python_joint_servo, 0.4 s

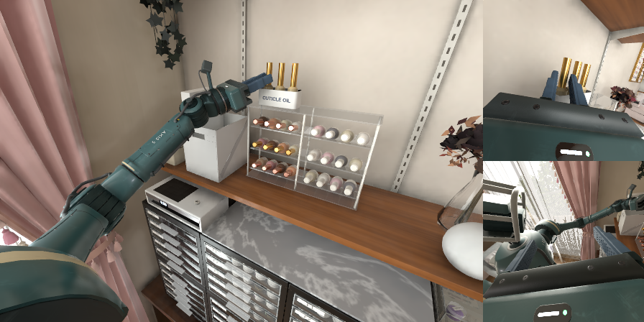R joints 82 29 -22 95 -42 85 -20, 333 -83 399, -37 91 -18, 93 38 -1, 110. L joints 56 51 -26 79 -45 25 -66, 658 341 299, 78 -52 34, -55 -84 -1, 22. Torso joints 448. Camera 106 50 370, 74 49 -46, 55 -83 0
right.servo_j([1.427, 0.511, -0.381, 1.665, -0.733, 1.480, -0.350])
right.gripper.move(0.110)
left.servo_j([0.985, 0.899, -0.455, 1.371, -0.778, 0.438, -1.145])
left.gripper.move(0.022)
torso.move(0.448)

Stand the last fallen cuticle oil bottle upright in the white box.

left.servo_j([0.973, 0.912, -0.447, 1.385, -0.772, 0.437, -1.141])
